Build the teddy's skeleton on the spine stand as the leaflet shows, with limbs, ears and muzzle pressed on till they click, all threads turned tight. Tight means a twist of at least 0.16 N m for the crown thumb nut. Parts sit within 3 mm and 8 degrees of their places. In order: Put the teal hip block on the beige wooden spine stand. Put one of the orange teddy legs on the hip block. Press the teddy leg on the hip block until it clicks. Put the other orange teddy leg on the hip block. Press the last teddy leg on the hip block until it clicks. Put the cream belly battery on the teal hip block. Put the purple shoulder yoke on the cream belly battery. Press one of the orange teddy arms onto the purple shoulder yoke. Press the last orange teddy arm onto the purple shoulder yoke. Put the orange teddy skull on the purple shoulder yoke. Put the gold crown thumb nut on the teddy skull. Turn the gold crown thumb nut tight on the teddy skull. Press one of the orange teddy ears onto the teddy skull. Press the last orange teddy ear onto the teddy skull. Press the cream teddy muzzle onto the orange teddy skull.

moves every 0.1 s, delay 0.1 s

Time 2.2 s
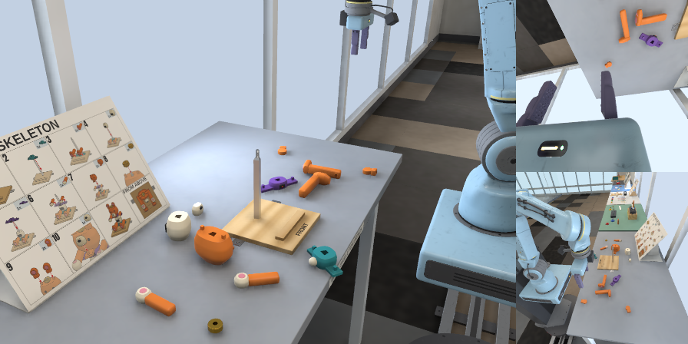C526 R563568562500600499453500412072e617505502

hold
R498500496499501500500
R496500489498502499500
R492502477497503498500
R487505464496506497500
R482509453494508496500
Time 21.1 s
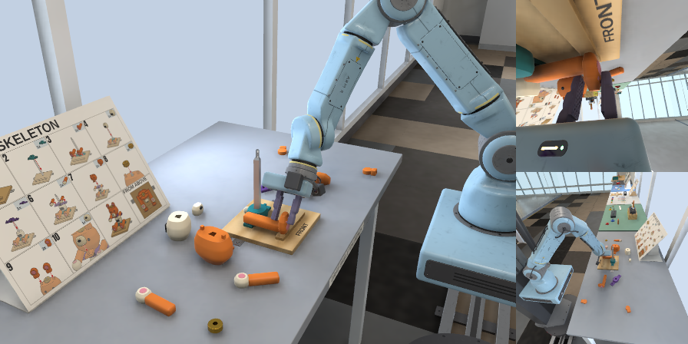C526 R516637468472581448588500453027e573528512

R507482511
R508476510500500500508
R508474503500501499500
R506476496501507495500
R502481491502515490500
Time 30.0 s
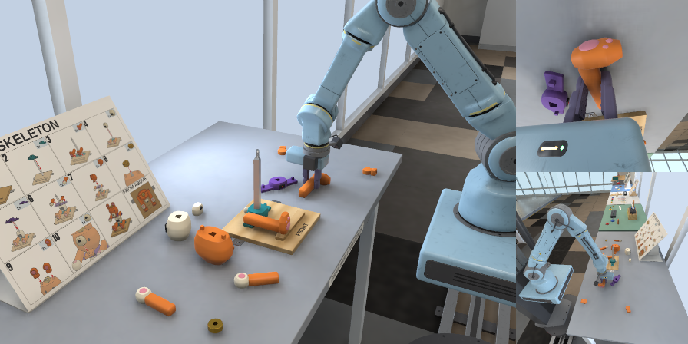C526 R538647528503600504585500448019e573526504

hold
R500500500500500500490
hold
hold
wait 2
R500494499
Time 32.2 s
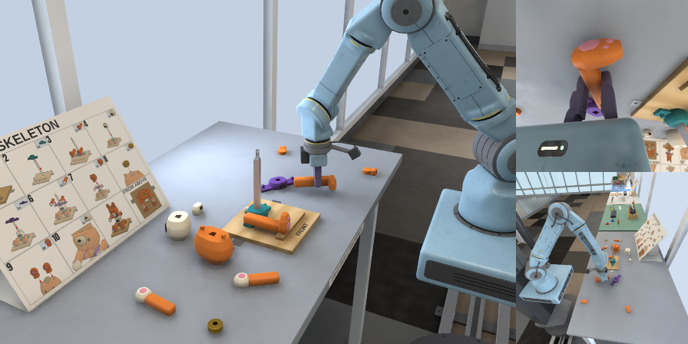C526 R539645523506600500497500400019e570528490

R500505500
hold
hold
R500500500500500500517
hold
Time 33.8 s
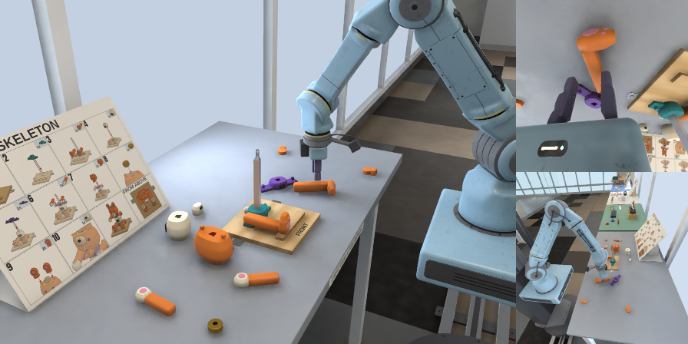C526 R539637522506600504504503400036e577523486

R509495492515467496500
R511497489518461492500
R511499488520458489500e507506449
R512500489520458485500e505512444
R512500488520460481500
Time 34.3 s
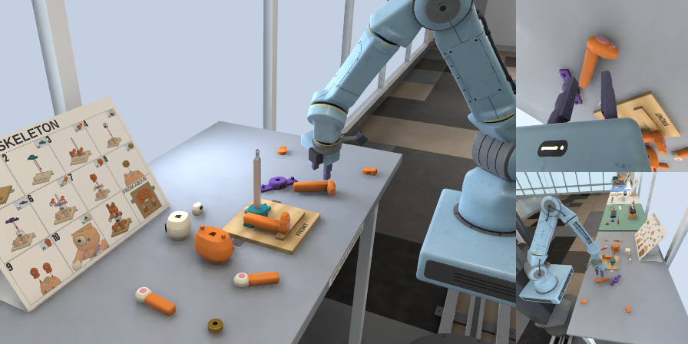C526 R544635517506593537566524429036e581524464

R512501488520462478500
R511502488520465477500
R509503491517472479500
R507505495513479482500
R505508502508489489500
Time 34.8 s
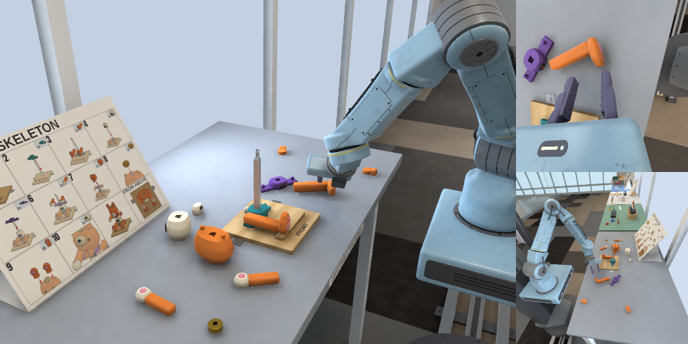C526 R550636511505572569599502490036e583536438

R503510507504495495500
R501507505501498498500
R501502502
hold
hold
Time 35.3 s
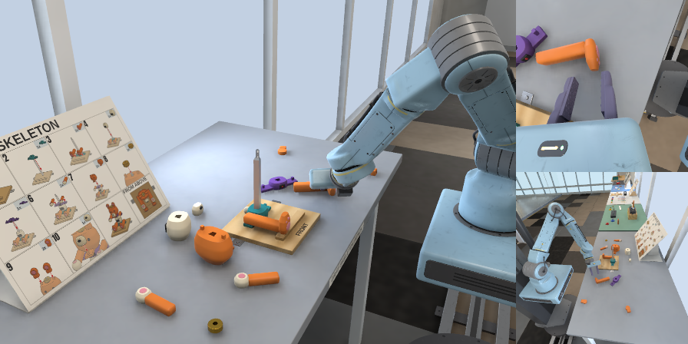C526 R551639513505568573600495498036e580540436

R500504504
R500509509
R500514515
R500517518
R499514514
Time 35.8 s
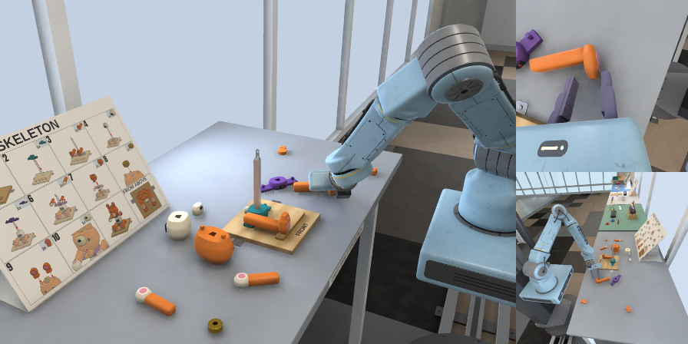C526 R551644519505568573600495497036e574546436

R498508509
R498503504
hold
hold
R500500500500500500476
hold
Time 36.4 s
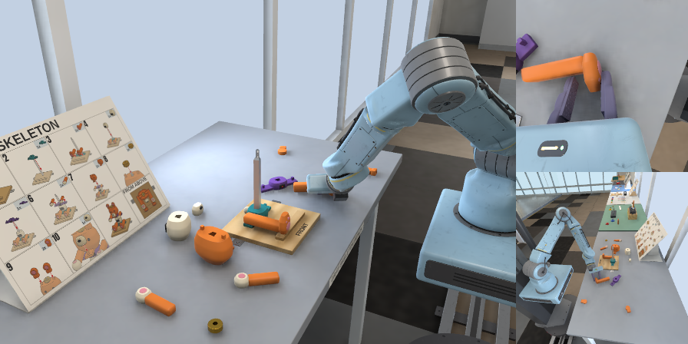C526 R551646521505568573600495497036e571549437

hold
hold
hold
hold
hold
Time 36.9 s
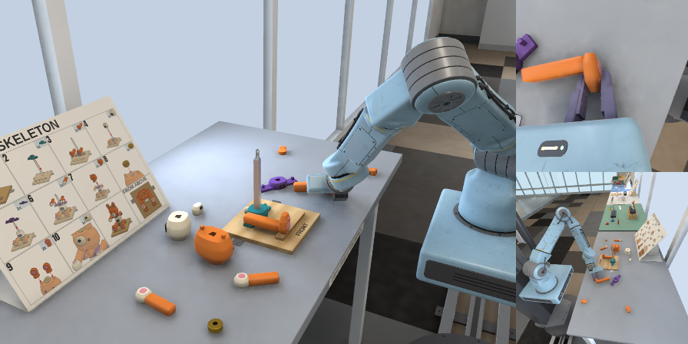C526 R551647521505568573600495497019e571549437

R500500500500500500490
hold
hold
hold
hold
R500493500
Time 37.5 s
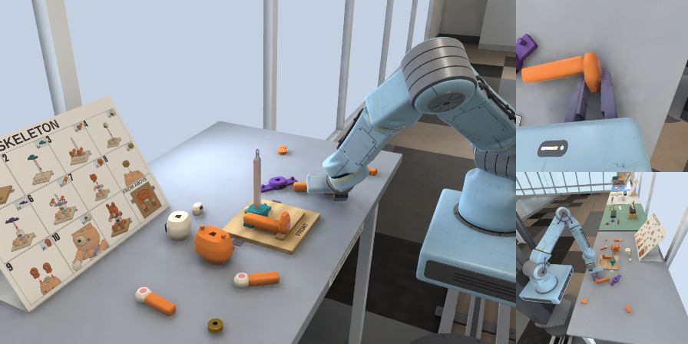C526 R551647521506568573600495497018e571549437

R499486499499500500500
R497482495494501503500
R493481490489502506500e518460529
R489484485481504508500e520454544
R485488480475505510500e520452560
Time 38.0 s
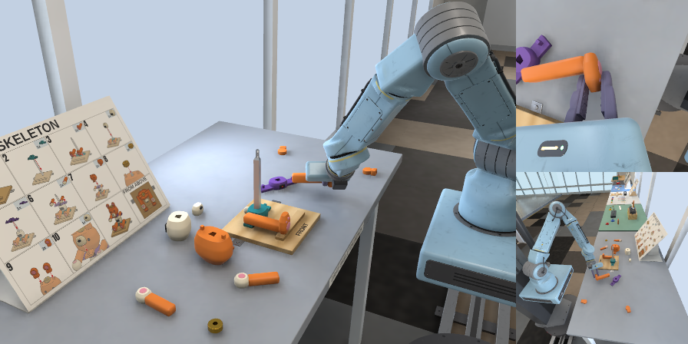C526 R547638517502580560600502495018e579531450

R485490479475505511500
R487492481478505509500e516471553
R488494483480505507500e512481544
R488495484480504507500e510486539
R489495484481504507500
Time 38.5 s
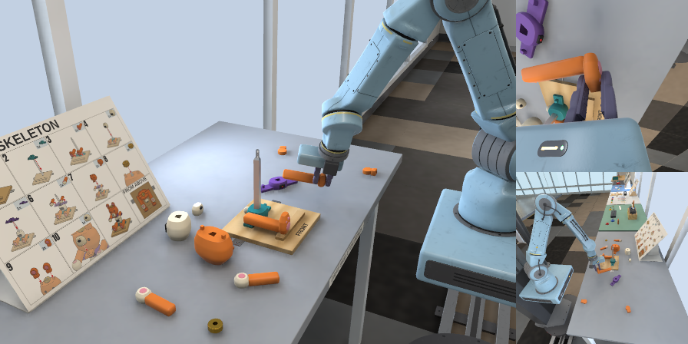C526 R540634507491597525597514482018e587517476

R489495484481504506500
R489495485481504505500
R490496485481504505500
R490496485482504504500
R490496485482504504500
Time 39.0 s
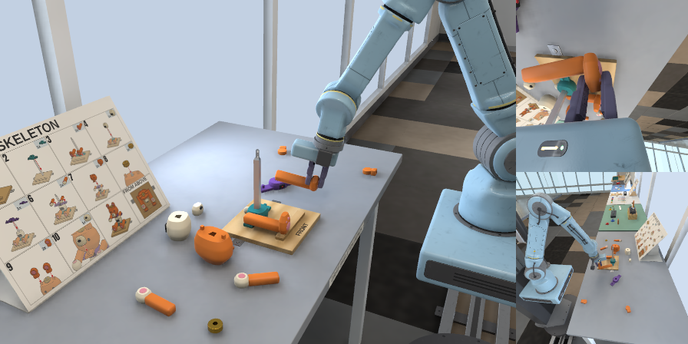C526 R534631499482598492594515470018e590514496

R489497485481504504500
R489497484480505504500
R488497483479505503500
R488497482478504503500
R488499483477504503500e493519547
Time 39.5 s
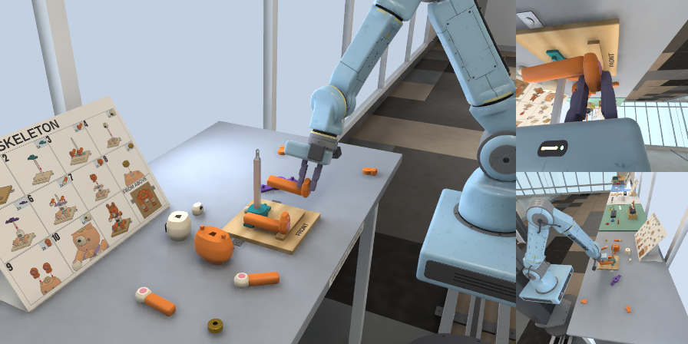C526 R528629490473588460590508458018e589518517

R489502485478504503500
R490505486481503502500
R494509492489502501500
R498512497496501501500
hold
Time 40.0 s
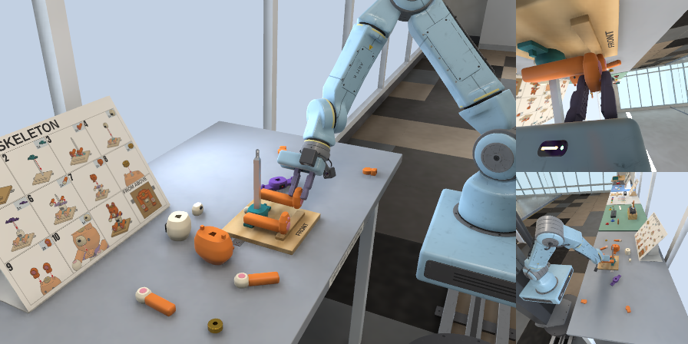C526 R524633484468574440588500453018e585530536

R501503500
hold
R500500500
hold
hold
R500502501499500500500
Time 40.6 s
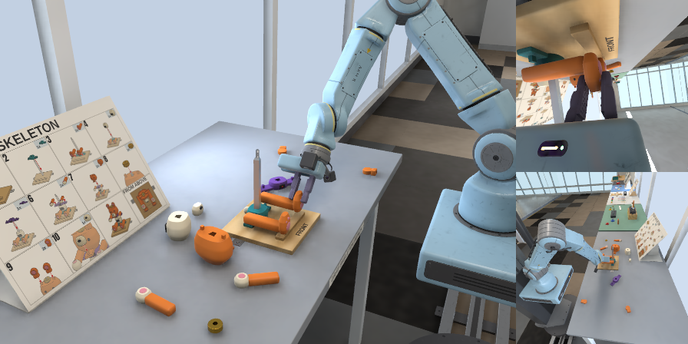C526 R524633484468573440588500453018e585530537

R499504501499500499500
R499506501
R500507500
R501506500
R500505500
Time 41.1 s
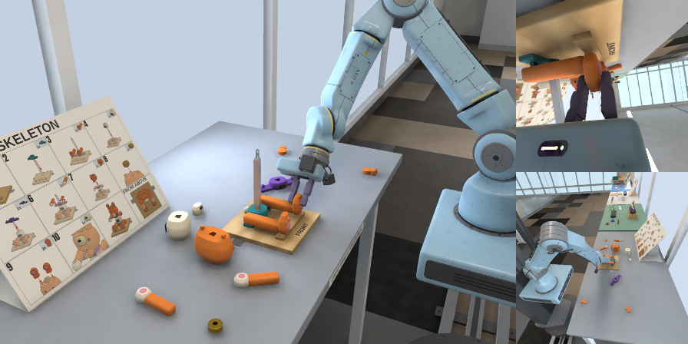C526 R524636484469573439588499453018e583533539

R500503500
hold
hold
R500500500500500500510
R500500500500500500508
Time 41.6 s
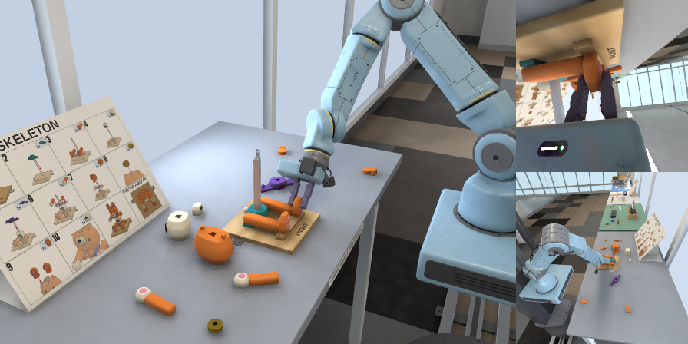C526 R524637484468573440588499453018e583534540

hold
hold
hold
R503497502
R506492506
